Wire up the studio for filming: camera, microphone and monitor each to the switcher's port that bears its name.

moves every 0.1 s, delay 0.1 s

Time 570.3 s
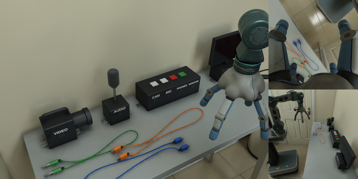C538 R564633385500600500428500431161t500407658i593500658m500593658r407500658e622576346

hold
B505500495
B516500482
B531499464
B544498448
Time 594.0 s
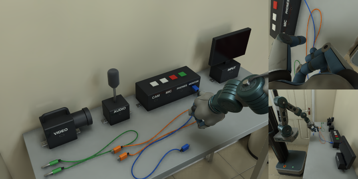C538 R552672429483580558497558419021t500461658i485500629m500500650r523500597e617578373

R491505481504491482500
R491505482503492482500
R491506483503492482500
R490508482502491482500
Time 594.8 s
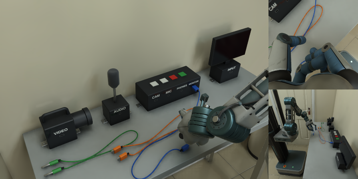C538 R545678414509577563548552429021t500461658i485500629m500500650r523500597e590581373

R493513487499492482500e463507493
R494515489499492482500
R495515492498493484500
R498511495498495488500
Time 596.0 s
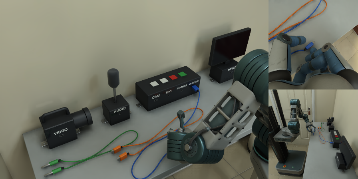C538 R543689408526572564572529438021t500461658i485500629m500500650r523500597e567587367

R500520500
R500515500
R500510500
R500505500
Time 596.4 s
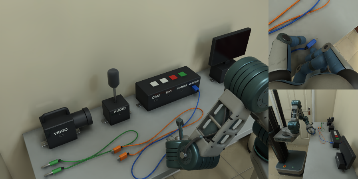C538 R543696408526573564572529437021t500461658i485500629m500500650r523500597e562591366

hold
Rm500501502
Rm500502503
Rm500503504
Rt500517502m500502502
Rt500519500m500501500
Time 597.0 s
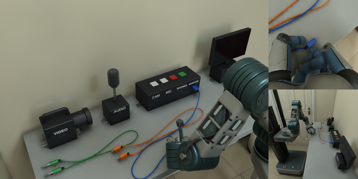C538 R543697407526573564572529437019t500461658i485500629m500498650r523500597e562591366

Rt500521498m500496494
Rt500525492m500495494
Rt500526491m500493493
Rt500525490m500488489
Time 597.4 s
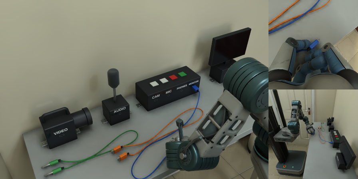C538 R542697408525573564572530437005t500478659i485500629m500501649r523500597e562591366

Rt500523490m500482486
Rm500482486
Rm500483486
hold
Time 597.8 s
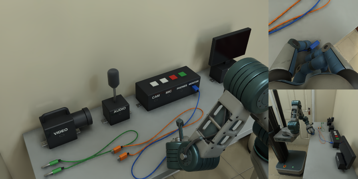C538 R542696408525572564572530438004t500480660i485500630m500502649r523500597e562591366

hold
R504494495499502499500m500483486
R507485490498505499500
R507482492498511500500
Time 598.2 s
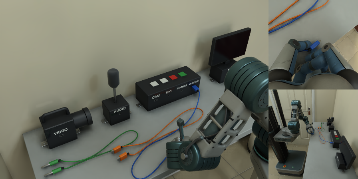C538 R543695406527573563571530436003t500481660i485500630m500503649r523500597e562591365

R505486496497516500500
R504490499496519499500
R506490500496520499500
R507490502495520500500
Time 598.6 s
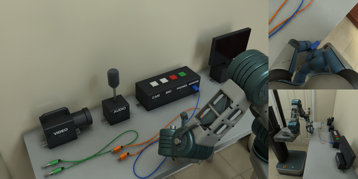C538 R546689404540575552555526420003t500481660i485500630m500503649r523500597e564588369

R508491503494519501500
R508491504493518502500
R509491505493518502500
R510492506493518503500
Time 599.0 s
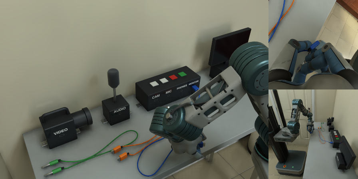C538 R550685405550580533530519407003t500481660i485500630m500503649r523500597e566587376

R510492506493518503500e518500515
R511492507493518504500
R512493508494518504500
R512493509494519505500
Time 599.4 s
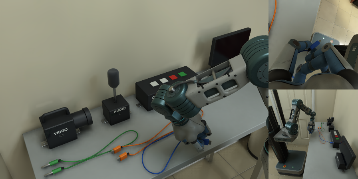C538 R554682407552585511504510401003t500481660i485500630m500503649r523500597e573587382

R512493509494519505500
R514493511495518505500
R514494512496518505500
R515494512496519505500
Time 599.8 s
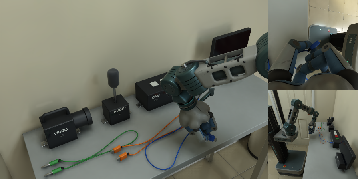C538 R559679411546588491477502403003t500481660i485500630m500503649r523500597e583586388

R516494512497520504500
R516494513498520503500
R515495514499519502500
R516495515499519501500
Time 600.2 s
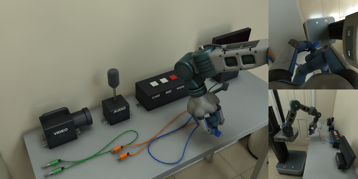C538 R565677415537590476451497413003t500481660i485500630m500503649r523500597e593586393

R516495516499520501500
R517496516499520501500
R517496516500520500500
R517497516500520500500
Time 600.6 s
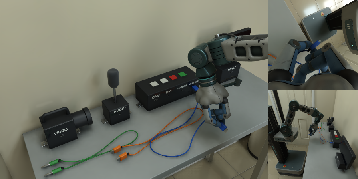C538 R572675422527590466428496430003t500481660i485500630m500503649r523500597e599586397

R517497517500520500500
R517497517500520500500
R517497517500519500500
R517498518500519500500
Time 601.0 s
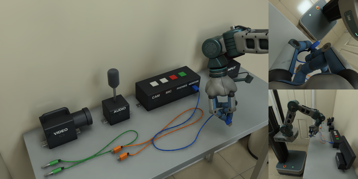C538 R579674428517590460411496454003t500481660i485500630m500503649r523500597e605585401

R517498519500520500500
R517498519500520500500
R517498519500519500500
R518499519500519500500
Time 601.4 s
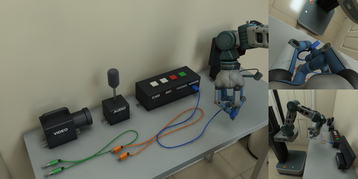C538 R586673436504590457402496481003t500481660i485500630m500503649r523500597e609585406

R518499519500520500500
R517499520500520500500
R516499520500519500500
R517500520500519501500
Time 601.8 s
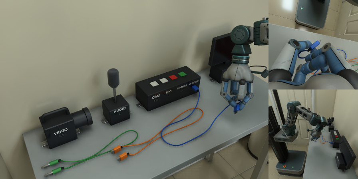C538 R593672445492590457401496510003t500481660i485500630m500503649r523500597e612586411

R517500521501520501500
R517500521501520501500
R516500520501520501500
R516501520501519502500
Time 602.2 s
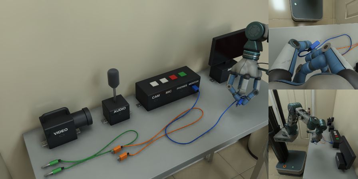C538 R599672453479590462407494537003t500481660i485500630m500503649r523500597e615589416

R516501520502519502500
R515502521502520502500
R515502520502520502500
R515502521502519503500
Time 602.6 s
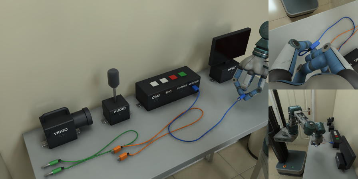C538 R605673462467590472422490562003t500481660i485500630m500503649r523500597e621593420

R514501520503519503500
R513502519505519504500
R512502519506519504500
R512503519507518504500
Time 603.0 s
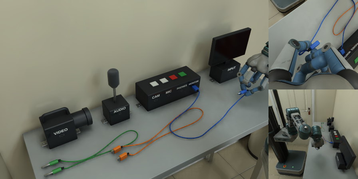C538 R610674471457589487442483580003t500481660i485500630m500503649r523500597e628595421

R511503518508517503500
R509503517510517503500
R508502516512517502500
R509503515512516501500
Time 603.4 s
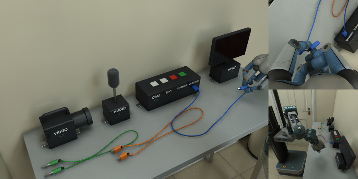C538 R615675479451587509465471589003t500481660i485500630m500503649r523500597e629593416

R507503514512515501500
R506503514513515500500
R506503513514515499500
R504504512514514498500
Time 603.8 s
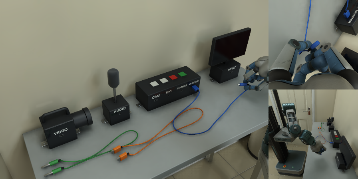C538 R618677486455582535485454588003t500481660i485500630m500503649r523500597e626588410

R504504512514514498500
R503504512514514497500
R503504512514514496500
R501504512514514495500
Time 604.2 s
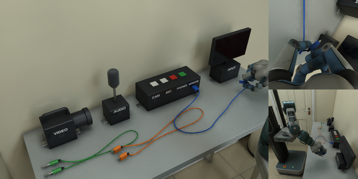C538 R620678492468574559500438578003t500481660i485500630m500503649r523500597e621585405

R501505512513514495500
R501505511512514494500
R501505512512515493500
R500505512512515493500
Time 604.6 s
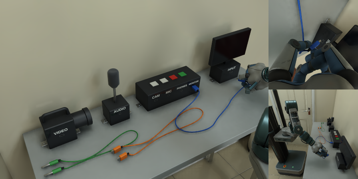C538 R621680497487563576509424564003t500481660i485500630m500503649r523500597e615585405

R498506512511515493500
R498506512509516493500
R497507513507517493500
R496507514506518494500
